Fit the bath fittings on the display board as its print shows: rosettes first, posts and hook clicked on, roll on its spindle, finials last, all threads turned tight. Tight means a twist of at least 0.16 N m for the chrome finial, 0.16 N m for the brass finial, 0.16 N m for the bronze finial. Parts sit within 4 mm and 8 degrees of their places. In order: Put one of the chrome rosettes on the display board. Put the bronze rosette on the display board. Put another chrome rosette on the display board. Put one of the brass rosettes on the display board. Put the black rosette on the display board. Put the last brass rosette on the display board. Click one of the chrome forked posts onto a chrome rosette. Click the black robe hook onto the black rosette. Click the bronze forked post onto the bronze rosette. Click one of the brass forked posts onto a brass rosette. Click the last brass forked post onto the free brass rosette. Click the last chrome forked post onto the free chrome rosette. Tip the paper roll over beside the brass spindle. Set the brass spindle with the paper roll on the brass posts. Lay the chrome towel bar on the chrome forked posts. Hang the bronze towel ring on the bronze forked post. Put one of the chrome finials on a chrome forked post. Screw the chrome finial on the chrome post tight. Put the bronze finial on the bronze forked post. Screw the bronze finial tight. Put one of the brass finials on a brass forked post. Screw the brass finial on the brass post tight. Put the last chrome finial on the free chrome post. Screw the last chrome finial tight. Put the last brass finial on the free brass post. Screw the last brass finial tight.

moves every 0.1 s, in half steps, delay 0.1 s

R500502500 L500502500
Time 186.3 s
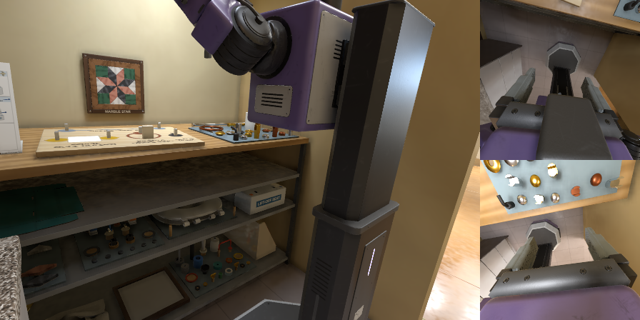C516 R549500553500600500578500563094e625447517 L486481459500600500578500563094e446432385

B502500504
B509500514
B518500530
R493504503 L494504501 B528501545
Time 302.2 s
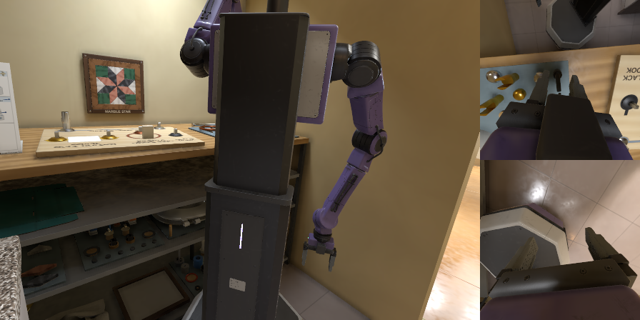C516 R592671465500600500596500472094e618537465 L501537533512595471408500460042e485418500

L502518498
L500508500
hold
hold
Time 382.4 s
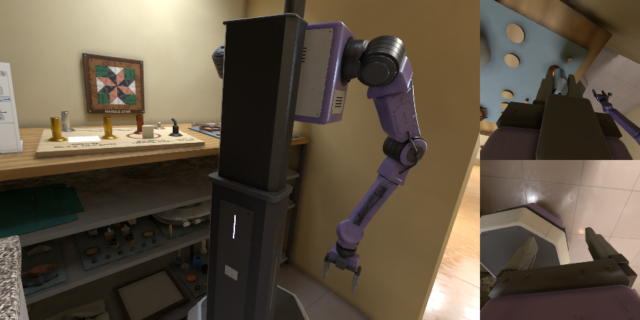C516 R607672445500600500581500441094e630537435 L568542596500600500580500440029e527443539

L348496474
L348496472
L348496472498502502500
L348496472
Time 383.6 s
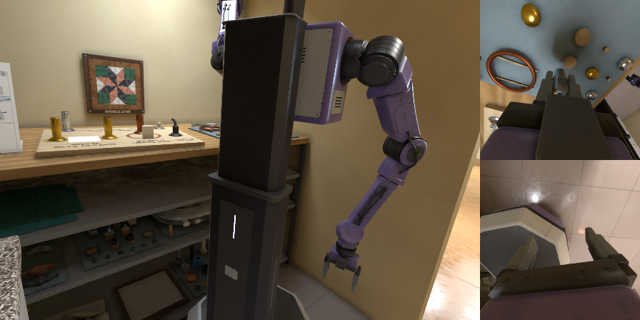C516 R607672445500600500581500441094e630537435 L496539584501600500578499437029e487420531

L347496468e438490469
L347496468500502502500e457490474
L347496468500502502500e477492480
L349494468e482496485
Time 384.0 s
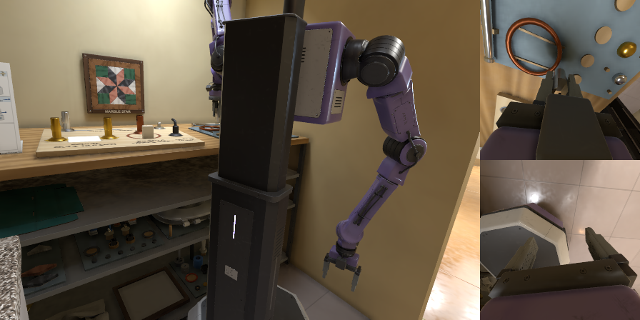C516 R607672445500600500581500441094e630537435 L470538578501600500577499436029e474418525

L347494466500502502500e485500492
L348494464500502502500e484504498
L348494462e483508506
L348494460500502502500e482512512
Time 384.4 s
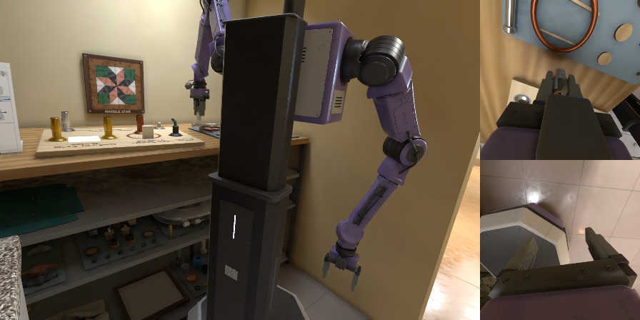C516 R607672445500600500581500441094e630537435 L449538573501600500576499436029e472418524

L348494460e479516517
L350496458500502502500e476524525
L353498456500502502500e473530530
L361504457e472538536
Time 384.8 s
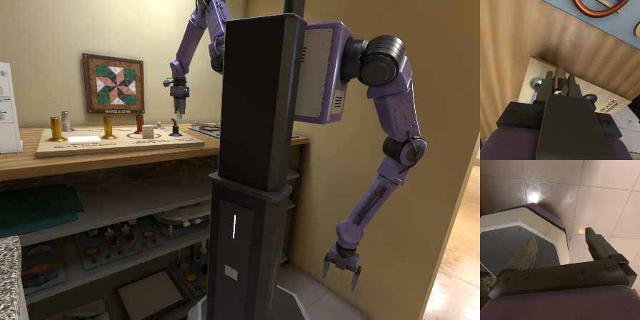C516 R607672445500600500581500441094e630537435 L422537565501600500576499435029e467422528

L374508463500502502500e472542540
L407516472e476538537
L442520483502502502500e484532530
L473520492e495522521
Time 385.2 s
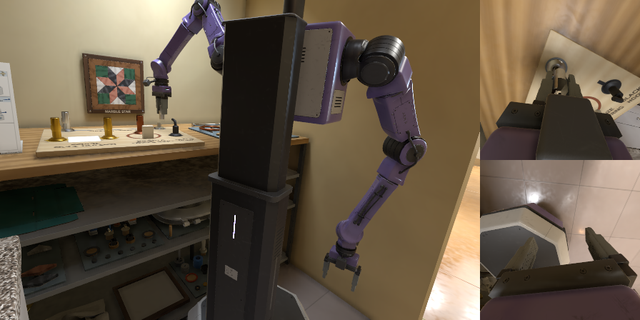C516 R607671445500600500581500441094e630537435 L405539560501600499575499434029e462428534

L490516497e502514516
hold
hold
hold
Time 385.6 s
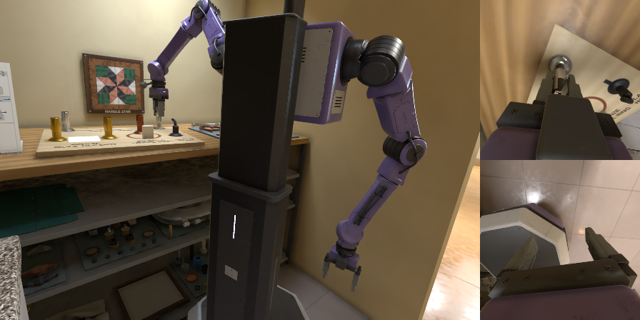C516 R607672445500600500581500441094e630537435 L404540560500600500575500434029e462430536

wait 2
L500502500
L500506500e505506507
L500510498e504508511
L502514498e504510513
L502516498
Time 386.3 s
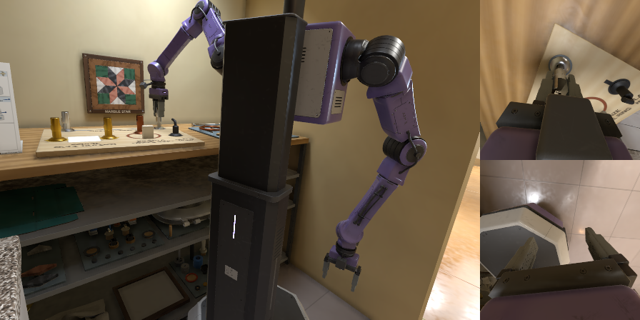C516 R607672444500600500581500442094e630537435 L404541560500600500575500434029e463431537

L502518500
L500518500
L500516500
L500516500
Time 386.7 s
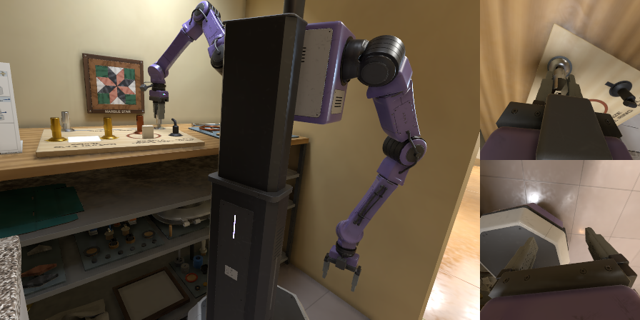C516 R607672445500600500581500441094e630537435 L404544560500600500575500434029e462432538

L500516500
L500516500
L500516498
L500516498e499510510
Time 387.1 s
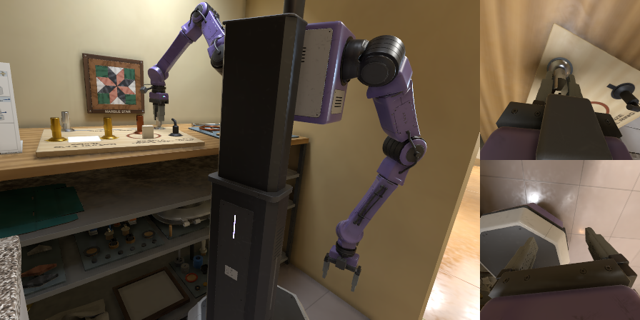C516 R607672445500600500581500441094e630537435 L404546560500600500575500434029e461433538

L500518500e499512510
L500518500e499512508
L500524500e493512505
L500528500
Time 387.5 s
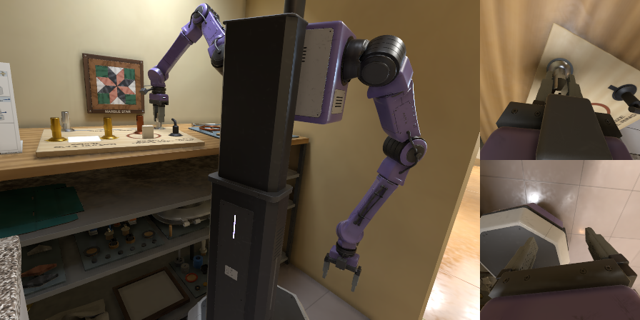C516 R607672444500600500581500442094e630537435 L404547560499600500575501434029e461435539

L500534500
L500538500
L500542500
L498506502
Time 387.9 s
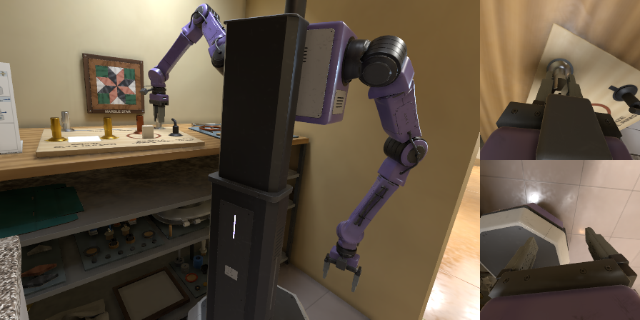C516 R607672444500600500581501441094e630537435 L404547560499600500575501433029e461435540

hold
hold
hold
hold
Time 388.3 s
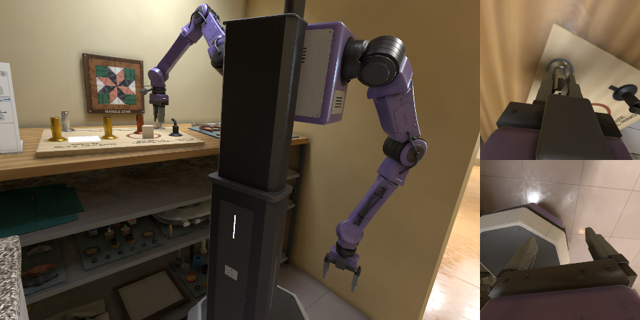C516 R607672444500600500581500442094e630537435 L404548560500600500575500433029e461435539

hold
L500502498
L502498498
hold
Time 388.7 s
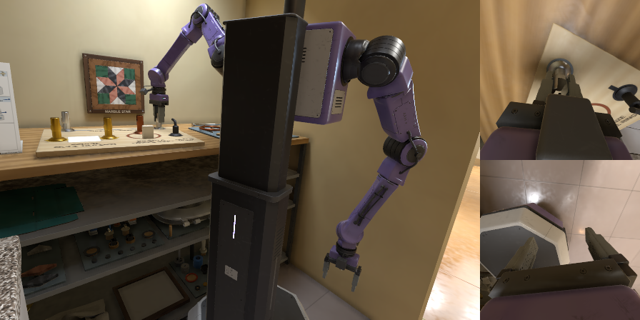C516 R607672445500600500581500441094e630537435 L404548560500600500575500433029e461434539

hold
hold
L502498498498498498513
hold
hold
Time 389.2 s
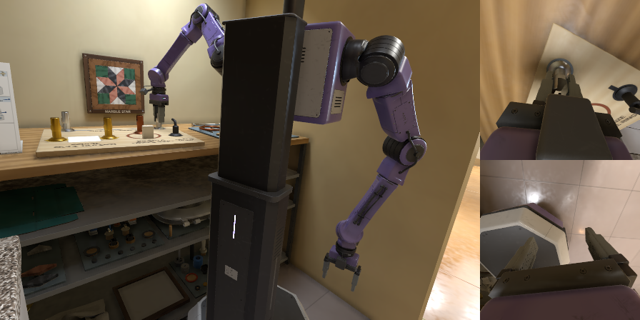C516 R607671445500600500581500442094e630537435 L404547560500600500575500434042e461434539

L500502498500500500500
L500498500
L500472500
L502438502
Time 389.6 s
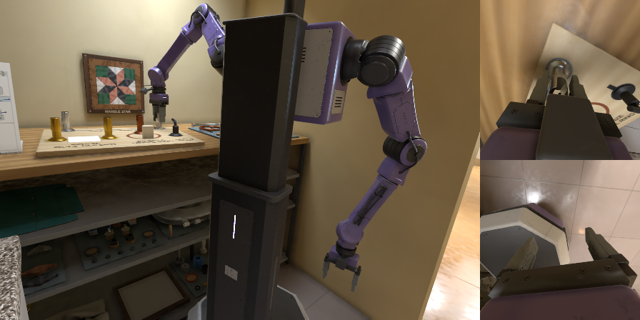C516 R607672445500600500581500441094e630537435 L405547559500600500575500434042e461434539

L515408508500496500500
L534396519500492500513
L567416538500484500500e586462492
L595446556500476500500e596474504
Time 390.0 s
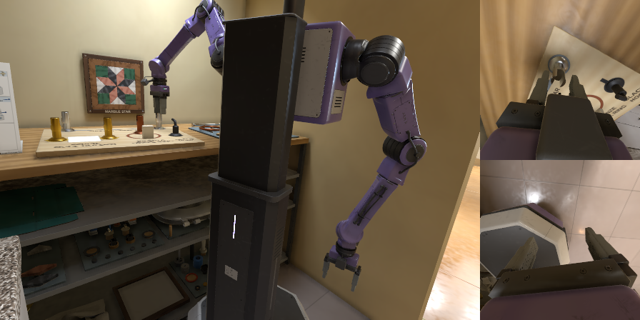C516 R607672445500600500581500441094e630537435 L406535561500600500576500435051e467428536

L617476570498470500500e601488513
L628490575498466500500e599496512
L632496578498466498500e598502510
L634498576500466498500e594506508
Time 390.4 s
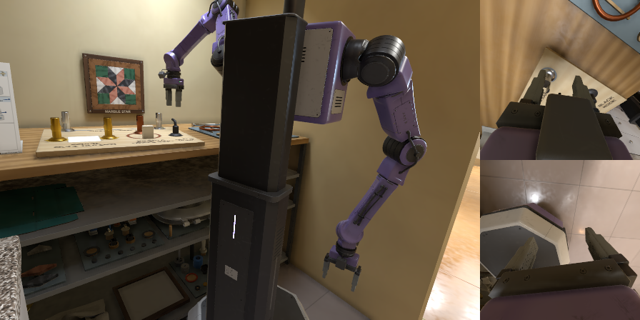C516 R607672445500600500581500441094e630537435 L425528572499600499586500449055e487425538

L634498578500466498500e590510505
L634500578500466498500e587514501
L632500578500466498500e581518500
L632500578500466498500
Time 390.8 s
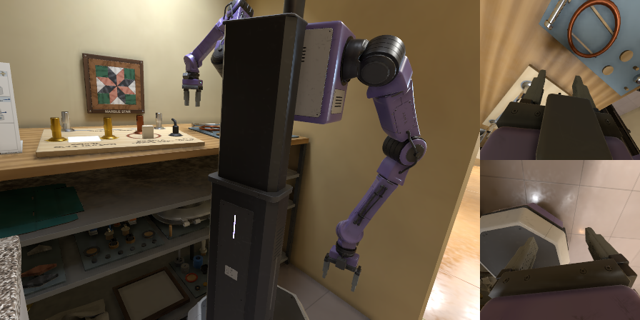C516 R607672444500600500581500442094e630537435 L446527584500600499594500466055e501427539

L632498578500466500500
L634498578500466500500
L634498578500466500500e563528501
L634498578500466498500e556532504
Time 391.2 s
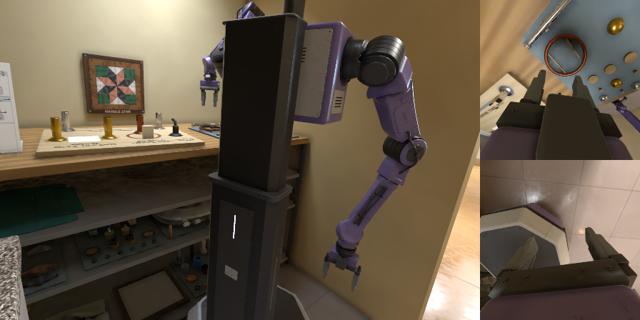C516 R607672445500600500581500441094e630537435 L467526597499600499599500484055e512431539

L632498578500466498500e551536508
L632498578500466498500e543538510
L632498578502464498500e536542513
L632498578502466498500e530544516
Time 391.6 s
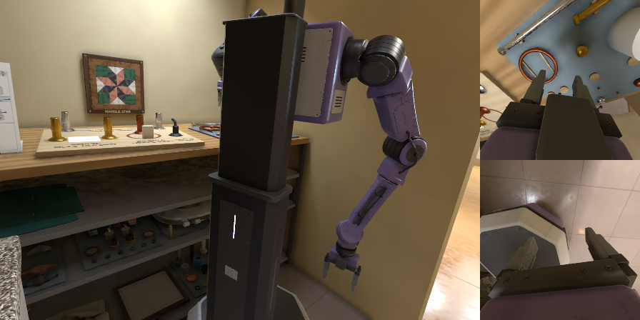C516 R607672445500600500581500441094e630537435 L488526609500600499600500502055e520438540

L632498578502466498500e525550522
L634498578500466500500
L632500578500466500500
L632500578500466500500
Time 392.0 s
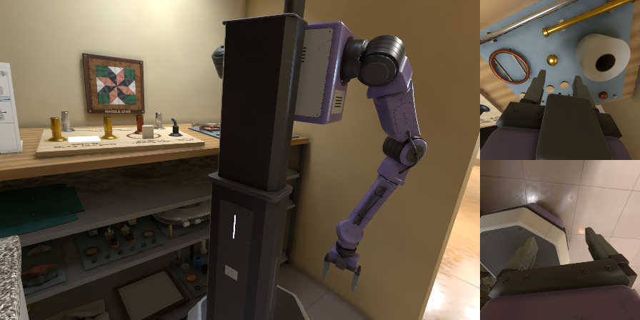C516 R607672445500600500581500441094e630537435 L509525622500600499598500521055e524446544

L623504574500466498500
L610510567502468498500
L578520548502478498500
L546526529
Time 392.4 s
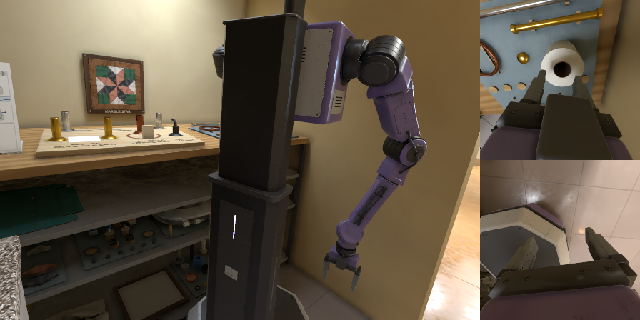C516 R607672445500600500581500441094e630537435 L527526632500600499593500536055e522456550

L520526513
L505520505
hold
L500506502
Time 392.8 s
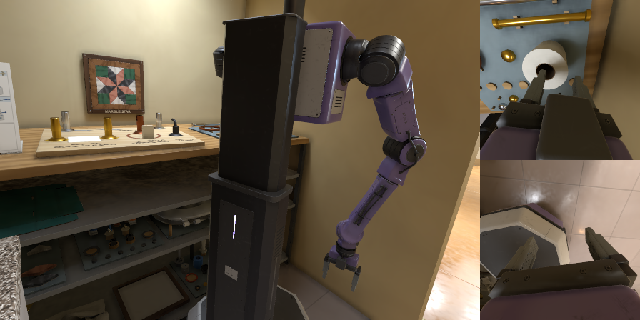C516 R607672445500600500581500441094e630537435 L533529635500600499591500541055e520463553

hold
hold
hold
L503526496
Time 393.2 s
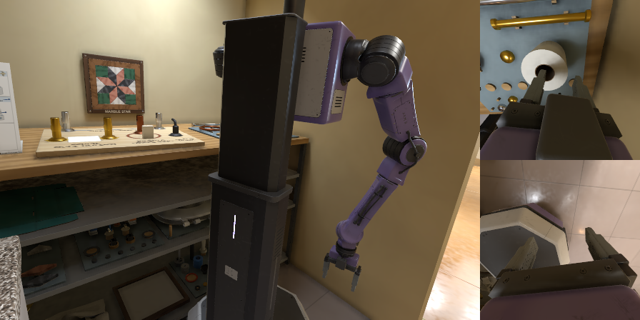C516 R607672445500600500581500441094e630537435 L533530636500600500591500541055e520464554

L505550495
L505570495
L503572496
L500554498
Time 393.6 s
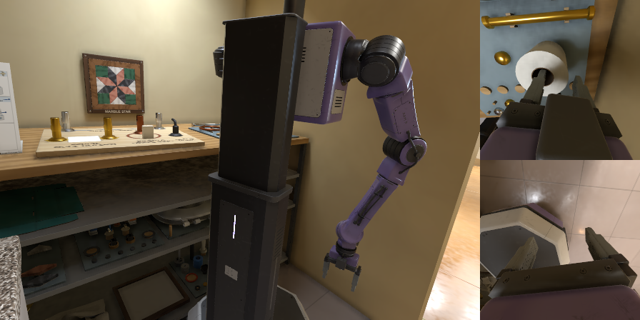C516 R607672445500600500581500442094e630537435 L533537635500600500591500541055e520465554

hold
hold
L500504500500500500497
L500502500500500500496
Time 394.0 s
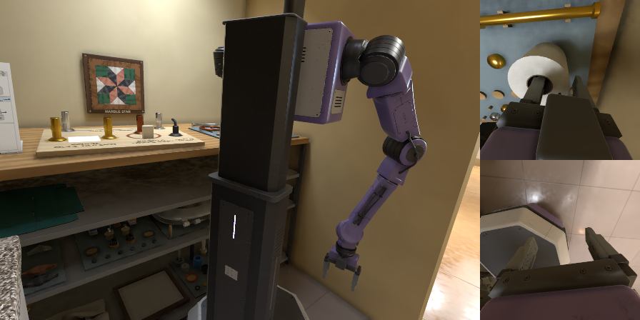C516 R607672445500600500581500441094e630537435 L533542635501600500591500541053e521468554

L500502500500500500497
hold
L500502500500500500497
hold
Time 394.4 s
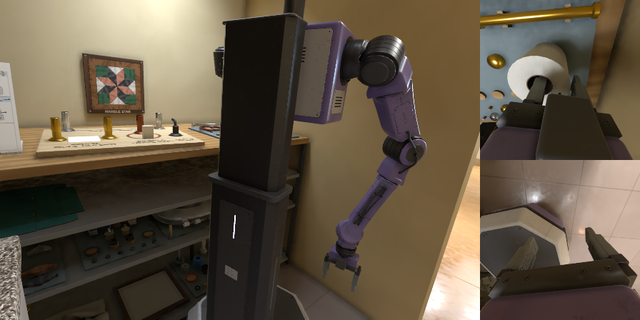C516 R607672445500600500581500441094e630537435 L533542635500600500591500541046e521468554

L500502500500500500497
hold
L500502500500500500497
hold
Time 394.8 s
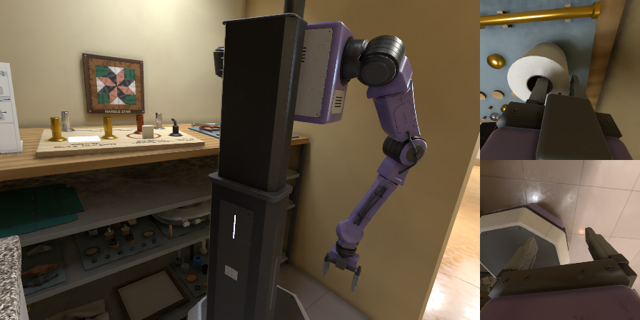C516 R607672445500600500581500441094e630537435 L533542635500600500591500541040e521469554

L500502500500500500497
L500502500
L500502500500500500497
hold
L500500500
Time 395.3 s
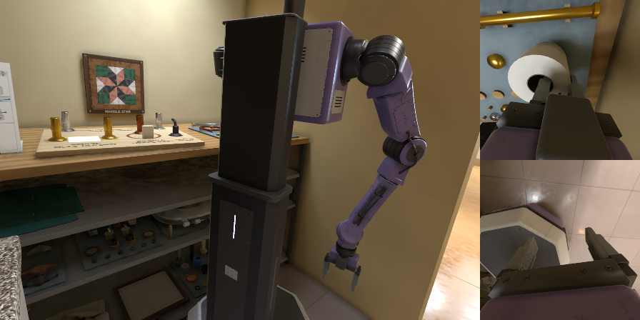C516 R607672445500600500581500441094e630537435 L533542635501600500591500541036e521469554

L500486500
L500470500
L500458498e507480493
L500458498500500500497
L500470498
